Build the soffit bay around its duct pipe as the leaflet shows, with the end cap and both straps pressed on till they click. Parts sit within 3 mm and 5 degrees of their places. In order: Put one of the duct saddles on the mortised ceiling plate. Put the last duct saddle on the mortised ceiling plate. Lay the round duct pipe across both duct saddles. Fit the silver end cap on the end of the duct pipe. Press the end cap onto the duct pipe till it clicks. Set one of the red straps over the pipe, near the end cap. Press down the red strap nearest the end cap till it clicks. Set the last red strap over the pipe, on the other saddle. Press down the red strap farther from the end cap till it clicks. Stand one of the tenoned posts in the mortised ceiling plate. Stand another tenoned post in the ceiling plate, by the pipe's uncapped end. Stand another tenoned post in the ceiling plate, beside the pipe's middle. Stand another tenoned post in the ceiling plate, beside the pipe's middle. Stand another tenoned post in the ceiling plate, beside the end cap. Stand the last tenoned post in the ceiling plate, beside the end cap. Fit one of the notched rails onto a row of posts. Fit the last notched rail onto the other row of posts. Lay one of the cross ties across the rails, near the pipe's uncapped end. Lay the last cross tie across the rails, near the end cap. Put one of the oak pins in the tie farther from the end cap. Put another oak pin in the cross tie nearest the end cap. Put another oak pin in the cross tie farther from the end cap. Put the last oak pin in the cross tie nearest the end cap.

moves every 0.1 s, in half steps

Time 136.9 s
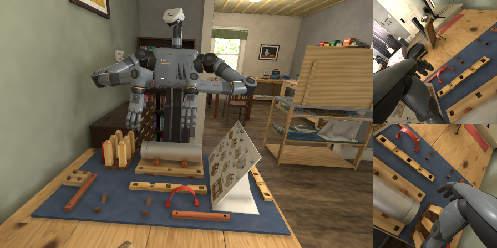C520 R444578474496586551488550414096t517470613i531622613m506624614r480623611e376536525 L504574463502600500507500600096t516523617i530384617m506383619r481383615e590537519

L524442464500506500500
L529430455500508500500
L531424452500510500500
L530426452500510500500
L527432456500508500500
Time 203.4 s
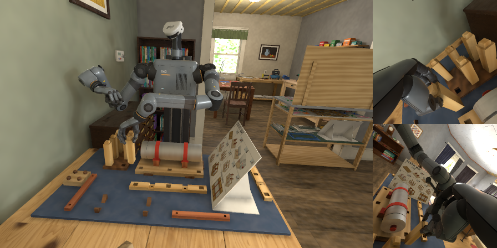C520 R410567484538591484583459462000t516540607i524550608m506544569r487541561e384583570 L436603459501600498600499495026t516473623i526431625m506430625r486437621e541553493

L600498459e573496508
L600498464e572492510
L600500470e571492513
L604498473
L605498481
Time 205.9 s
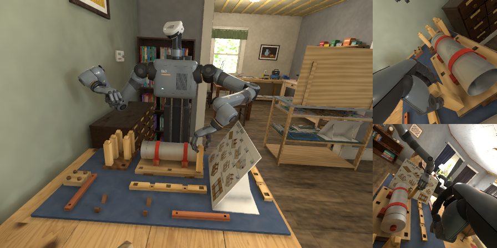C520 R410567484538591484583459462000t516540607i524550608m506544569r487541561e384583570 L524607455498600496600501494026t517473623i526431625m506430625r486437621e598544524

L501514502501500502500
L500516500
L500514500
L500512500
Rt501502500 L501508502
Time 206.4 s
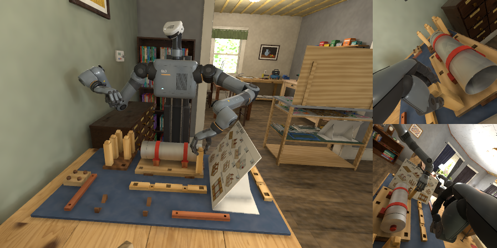C520 R410567484538591484583459462000t516540607i524550608m506544569r487541561e384583570 L524611455498600497600502494026t517473623i526431625m506430625r486437621e597545524

hold
L500502500
hold
Lt503473491i499517495m500511496
R500488500 Lt501487496i499508498m500505498
R500472500t501501499 Lt500501500i500499500m500500501
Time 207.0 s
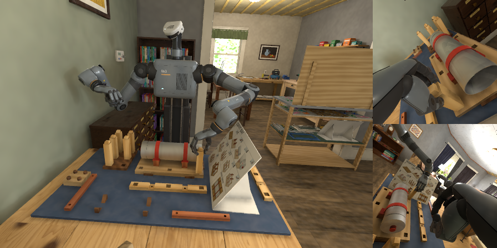C520 R410566484538591484583459462000t516540607i524550608m506544569r487541561e383583569 L524611456498600497600502494027t517474623i526430625m506430625r486437621e597546524

R500452500 Lm500499500r500499500
R500432500 Lt500501500i500498500m500498500r500498500
R500432500 Lt500501500i500498500m500498499r500497500
R500446500 Lt500503500i500497500m500497500r500496500
R501468502 Lt500510500i501492500m500492500r499490500
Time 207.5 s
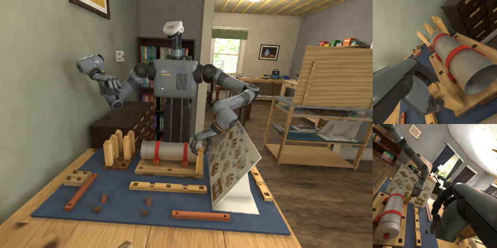C520 R410551484538591484583459462000t516540607i524550608m506544569r487541561e378578562 L524611455498600497600502494034t517477623i526426625m506426625r486433621e597546524

Lt500509500i501494500m500494500r499490500
R500498500i500499500 L500488500t500506500i500497500r499491500
L500472500m500500499e506480499
L500454500
L498440501
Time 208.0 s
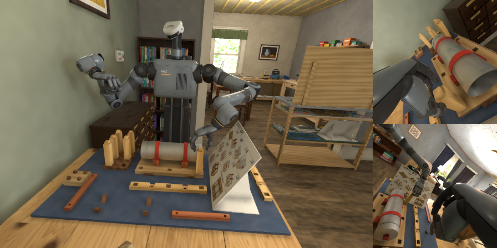C520 R410550484538591484583459462000t516540607i524550608m506544569r487541561e378577561 L524604455498600497600502494047t517485623i526422625m506422624r485422621e598542524

L476438506
L440448513497500499500
L409462517494500501500
R498500501 L396474521494500501500
L390480523493498499500
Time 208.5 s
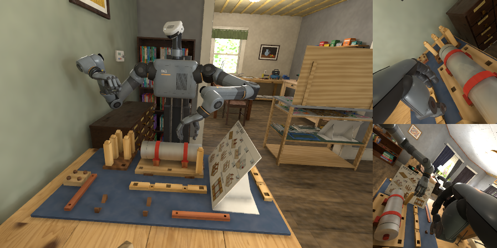C520 R410550484538591484583459462000t516540607i524550608m506544569r487541561e378577561 L504593459498600493600501494047t517485623i526422625m506422624r485422621e595542519

L390482523493498499500
L391484525494500501500
L393484529492500501500e450518454
Ri500500499 L396484536492500501500
L396484542494500501500
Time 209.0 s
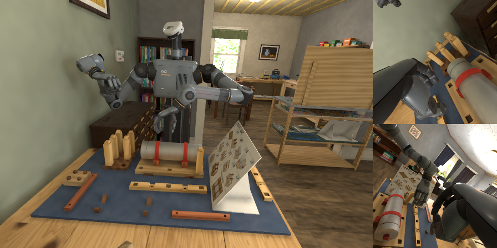C520 R410550484538591484583459462000t516540607i524551608m506544569r487541561e377578561 L475589467499599487600500495047t517485623i526422625m506422624r485422621e582547506

L399484548493500499500
L400484552491500499500
Ri500499500 L403484559492500501500
L408484564494500501500
L412486568494500501500
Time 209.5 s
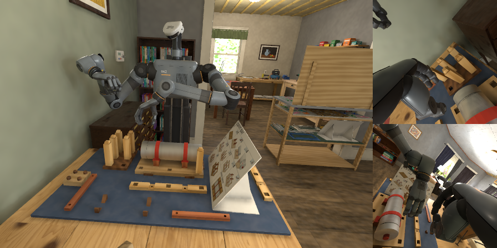C520 R410550484538591484583459462000t516540607i524551608m506544569r487541561e377578561 L448584482500598480600499496047t517485623i526422625m506422624r485422621e562552497

L415490570492500501500
L421500569492500501500
L425516567494500501500
L434536559496500500500
L444554548496500500500
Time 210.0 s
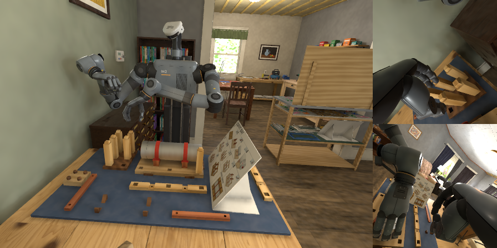C520 R410550484538591484583459462000t516540607i524551608m506544569r487541561e377578561 L428589498500597475600499496047t517485623i526422625m506422624r485422621e540557494

L459566535
L472574525496500502500
L483578516
L490578511
Ri500498499 L494568507
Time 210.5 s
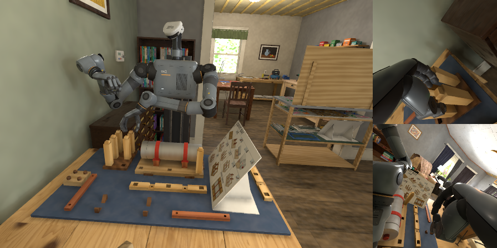C520 R410550484538591484583459462000t516540607i524551608m506544569r487541561e377578561 L422609504500596473600499496047t517485623i526422625m506422624r485422621e534566500

L499554503
L500532500
L500512500
hold
hold
Lt500496500i500504500m500503500r500504500
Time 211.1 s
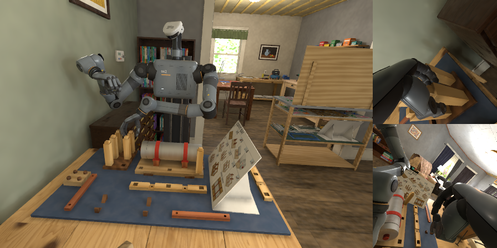C520 R410550484538591484583459462000t516540607i524551608m506544569r487541561e378578561 L422615504500596473600499496046t517485623i526422625m506422624r485422621e534569502

Lt500490500i499509500m500508500r501510500
Lt500488500i499512499m500511500r501513500
Lt500489500i499512500m500511500r501511500
Lt500498500i500502500m500504500
Lt501494498i500503499m500500499r500501499
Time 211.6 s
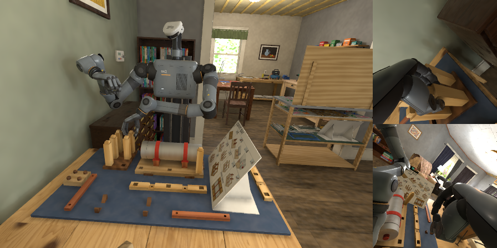C520 R410550484538591484583459462000t516540607i524551608m506544569r487541561e378578561 L422614504500596473600499496029t517477624i525432625m506432625r486437621e534569502

Lt502481495i499508497m500502498
Lt503471490i499515495m500506497r500499500
L500496500t503471490i499517494m500508497
L500482500t504471490i498519494m500511497r500502500
L503466501500502500500t504472490
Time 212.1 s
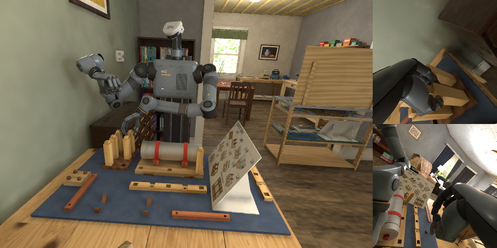C520 R410550484538591484583459462000t516540607i524551608m506544569r487541561e378578561 L422612504500596473600499496026t516474623i525432624m506430624r486437621e534568502

L514452503500508500500r500501500
L529448507500518500500
L556462513501534502500
L578482519503548503500
L589494518504554505500e599438481
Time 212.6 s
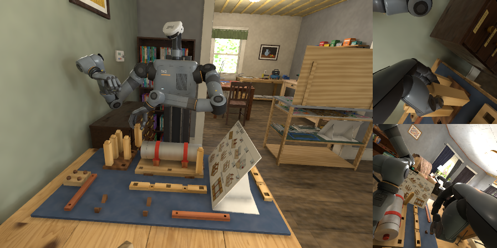C520 R410550484538591484583459462000t516540607i524551608m506544569r487541561e378578561 L435603507490596475595501467026t516474623i525432625m506430625r486437621e546560497

L590498518504556505500
L590498518503556503500
L590498518503556503500
L595498513503556501500
L603496508503556501500
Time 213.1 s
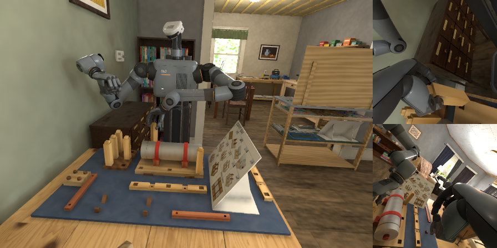C520 R410550484538591484583459462000t516540607i524551608m506544569r487541561e378578561 L459602512477596485566504425026t516474623i525432625m506430625r486437621e569539495

L606494504503552501500
L608492499502548499500
L609490495502544499500
L606488489499542498500
L607488485498536496500
